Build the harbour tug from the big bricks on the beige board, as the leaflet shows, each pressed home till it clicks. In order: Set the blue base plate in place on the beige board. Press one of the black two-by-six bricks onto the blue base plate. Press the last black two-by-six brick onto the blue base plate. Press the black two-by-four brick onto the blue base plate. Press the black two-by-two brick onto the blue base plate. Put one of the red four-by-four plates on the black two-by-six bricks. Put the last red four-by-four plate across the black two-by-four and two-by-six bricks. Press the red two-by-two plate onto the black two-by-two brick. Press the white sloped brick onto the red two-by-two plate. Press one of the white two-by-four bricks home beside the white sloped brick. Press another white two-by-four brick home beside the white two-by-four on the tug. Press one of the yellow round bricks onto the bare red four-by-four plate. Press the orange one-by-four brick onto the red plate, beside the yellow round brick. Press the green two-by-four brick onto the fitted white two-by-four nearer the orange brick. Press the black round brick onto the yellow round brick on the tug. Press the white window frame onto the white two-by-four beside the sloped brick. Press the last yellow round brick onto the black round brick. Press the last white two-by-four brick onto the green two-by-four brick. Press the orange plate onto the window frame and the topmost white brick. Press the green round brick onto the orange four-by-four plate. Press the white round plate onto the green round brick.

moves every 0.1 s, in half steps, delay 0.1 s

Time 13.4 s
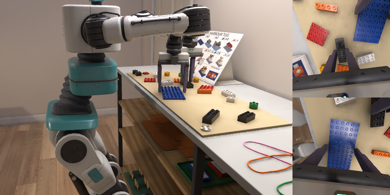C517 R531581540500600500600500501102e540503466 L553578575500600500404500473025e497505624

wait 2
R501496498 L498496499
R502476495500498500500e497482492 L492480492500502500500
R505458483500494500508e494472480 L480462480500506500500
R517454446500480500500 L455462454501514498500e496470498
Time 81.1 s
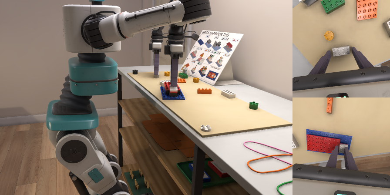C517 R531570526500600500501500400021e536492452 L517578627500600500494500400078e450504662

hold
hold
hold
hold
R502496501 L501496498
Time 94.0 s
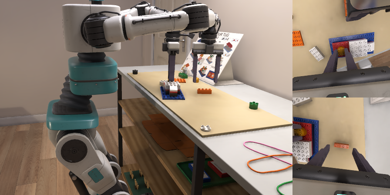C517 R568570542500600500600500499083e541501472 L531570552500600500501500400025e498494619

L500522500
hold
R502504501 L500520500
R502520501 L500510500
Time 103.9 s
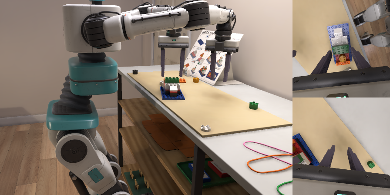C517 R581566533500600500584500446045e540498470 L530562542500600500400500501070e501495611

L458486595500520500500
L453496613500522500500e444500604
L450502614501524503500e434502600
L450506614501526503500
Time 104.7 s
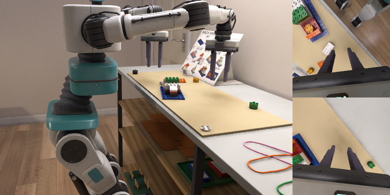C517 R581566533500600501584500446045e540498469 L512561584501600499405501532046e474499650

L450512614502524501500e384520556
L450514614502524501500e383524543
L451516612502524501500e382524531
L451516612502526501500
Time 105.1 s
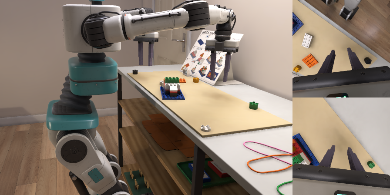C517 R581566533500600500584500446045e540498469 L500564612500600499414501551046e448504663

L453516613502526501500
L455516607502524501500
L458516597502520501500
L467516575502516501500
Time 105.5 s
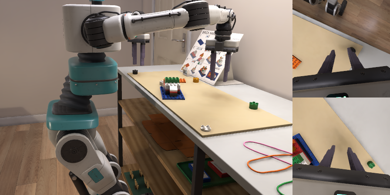C517 R581566533500600500584500446045e540498469 L489568636500600499424501565046e422509665

L479514552502512501500
L490508524
L497502507
hold
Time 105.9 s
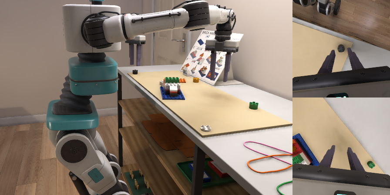C517 R581566533500600500584500446045e540498469 L485570646500600500429500571046e413511664

hold
L501522498500498500500
L501542498500496500500
L500538500500496500500
L500524500500498500468
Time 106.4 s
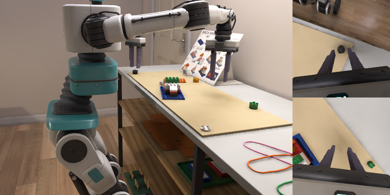C517 R581566533500600500584500446045e540498470 L485573646500600500428500570046e413511664

L500512500
hold
hold
hold
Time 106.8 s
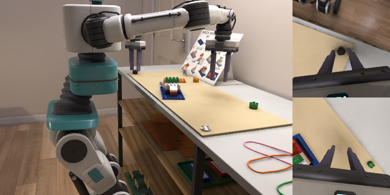C517 R581566533500600500584500446045e540498470 L485578646500600500428500569046e412512664

hold
L501496498
L508476486500496500500
L516454468500492500500
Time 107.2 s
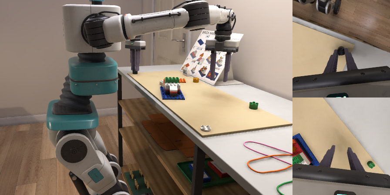C517 R581566533500600500584500446045e540498470 L485578646500600500428500569025e412512664

L533448434500486500500
L547452403500478500500e593478508
L556460387500474500500e617470501
L558468381500472500500e626470492
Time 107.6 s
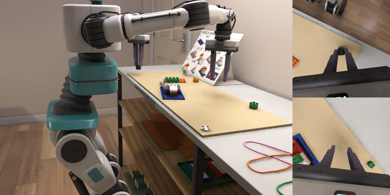C517 R581566533500600500584500446045e540498470 L492567632500600500420500560025e426509665

L557476379498472499500e630468476
L557480379498470499500
L559482380498470499500
L560484378498472499500
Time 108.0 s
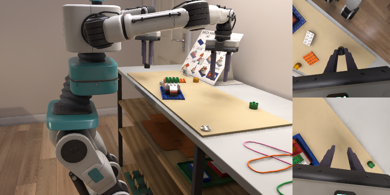C517 R581566533500600500584500446045e540498470 L503562609500600501411499545025e455502660

L560488378498472499500e611472426
L560490378498470499500e600470415
L559490380498470499500
L558494381499472497500
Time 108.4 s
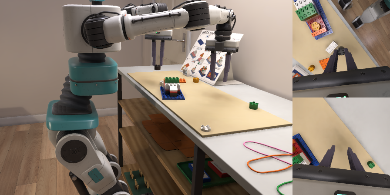C517 R581566533500600500584500446045e540499470 L518558579499600501402499521025e481495643

L553498394499476497500
L542500414499480497500
L528504447498486499500
L516506474498492499500e510496478
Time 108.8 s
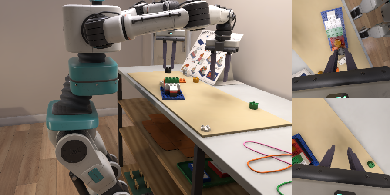C517 R581566533500600500584500446045e540498470 L529557555499600501400499503025e496493622

L507504490
hold
hold
hold
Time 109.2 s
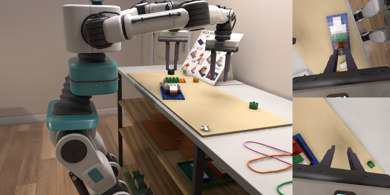C517 R581566533500600500584500446045e540498470 L531558552500600500400500499025e497493619

L502514501500504500500
L500526500500506500500
L500526500
L500518500
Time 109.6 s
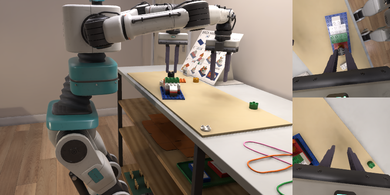C517 R581566533500600500584500446045e540498470 L531562552500600500400500502025e498495619

L500514500
L500514500
L499520502
L500524500
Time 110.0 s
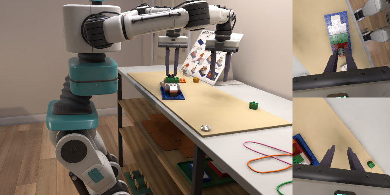C517 R581566533500600500584500446045e540498470 L531565552500600500400500502025e498496619

L500524500500502500500
hold
hold
L500510500
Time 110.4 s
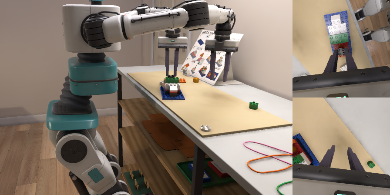C517 R581566533500600500584500446045e540498470 L531565552500600500400500502025e498497619

L500502500499502502513
L500500500
L500500500500500500500
hold
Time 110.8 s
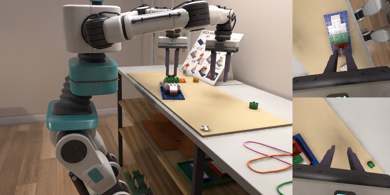C517 R581566533500600500584500446045e540499469 L531565552500600500400500502025e498497620

hold
hold
L499496502
L502480510500494500500
L508464526500486500540
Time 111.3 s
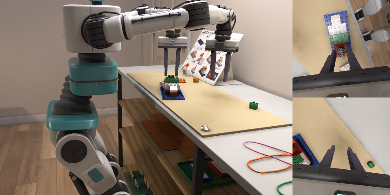C517 R581566533500600500584500446045e540498470 L531565552500600500400500502038e498497620

L523468558500466500540e479482532
L531482588500446500540e469486550
L536494603500436500540e465494555
L539500606500434500523
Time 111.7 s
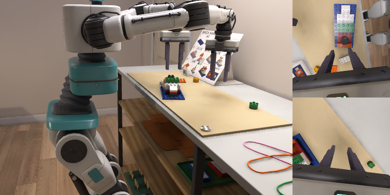C517 R581566533500600500584500446045e540498469 L535559564500600500403500477061e494494627

L539504606500434500500
L537508606502436501500
L537508606502436501500
L538508604500436500500e481506524
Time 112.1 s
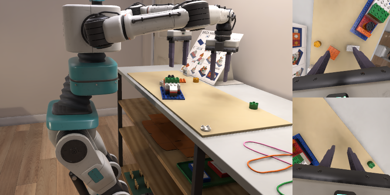C517 R581566533500600500584500446045e540498469 L543560587500600500426500433084e487495637

L538512604501436498500e482504521
L538512604503436499500e491504511
L539512606502436501500e495510507
L538514604500436500500e501514503
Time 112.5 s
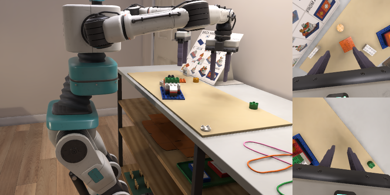C517 R581566533500600500584500446045e540498469 L552562611500600500467500405084e483497641

L535516600501438498500e508510497
L532516591503444499500
L527516568503458499500
L519516547503472499500
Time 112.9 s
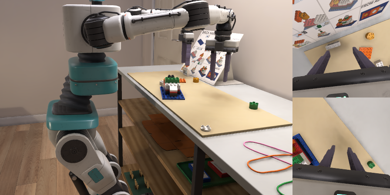C517 R581566533500600500584500446045e540498469 L559565633500600499514499401084e485499640

L509508524503486499500
hold
hold
hold
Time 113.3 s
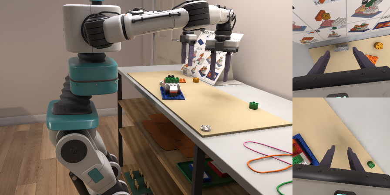C517 R581566533500600500584500446045e540498469 L562567639500600500527500404084e487501639

hold
L501524498
L501548498
L502554501
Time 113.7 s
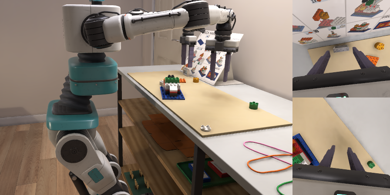C517 R581566533500600500584500446045e540498470 L562571639500600500527500404084e487502639

L502546501
L501536498498502499500
L498524499498502499468
L499510502500500500500
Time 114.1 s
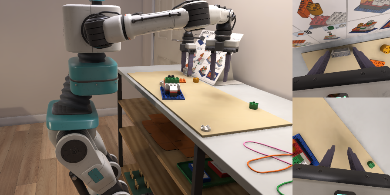C517 R581566533500600500584500446045e540498470 L562580639500600500526500404084e487507639

L500504500
hold
hold
hold
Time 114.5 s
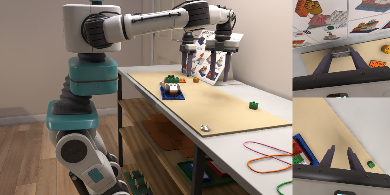C517 R581566533500600500584500446045e540498470 L562581639500600500526500404063e487508639

L499496497
L496476485500506500500
L492456468500516500500e489470506
L483446434500532500500e489460506
L472450400500548500500
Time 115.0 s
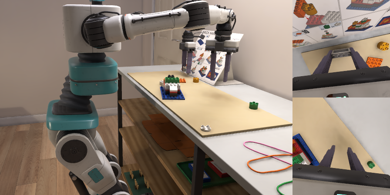C517 R581566533500600500584500446045e540498470 L561576635500600500521500402063e486505640

L465458384499556502500
L465466380499558502500
L467472376499560502500
L465476376499560502500e518478473
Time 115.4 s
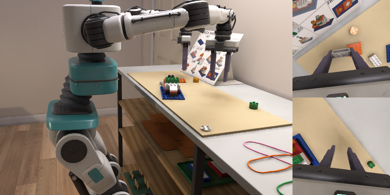C517 R581566533500600500584500446045e540498470 L554566612500600501481501402063e485499640

L465478376497560501500
L465480376497560501500
L465484376499560502500
L465486376500560500500
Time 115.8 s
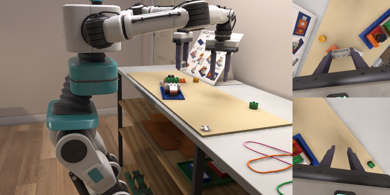C517 R581566533500600500584500446045e540498470 L546561584500600500439500421063e490495633

L463490375498560499500e534488438
L463492375497560501500e533488429
L465494376499558502500e533492420
L468498379500558500500
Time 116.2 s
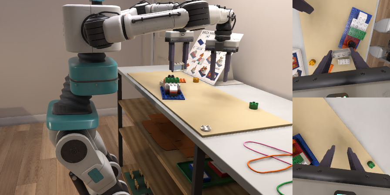C517 R581566533500600500584500446045e540498470 L539559560500600500412500452063e497493619

L470504395498550499500
L475508417498540499500
L486510448498526499500
L493512475498512499500
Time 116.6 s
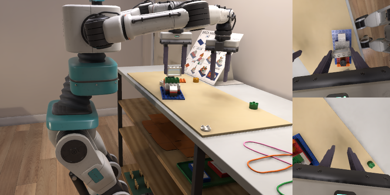C517 R581566533500600500584500446045e540498470 L532559533500600501400500494063e503494602

L499508493
hold
hold
L500514500
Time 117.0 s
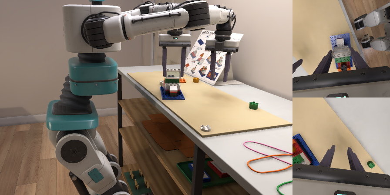C517 R581566533500600500584500447045e540498470 L531561530500600500400500500063e504495600

L500526500
L500526500
L500518500
L500514500
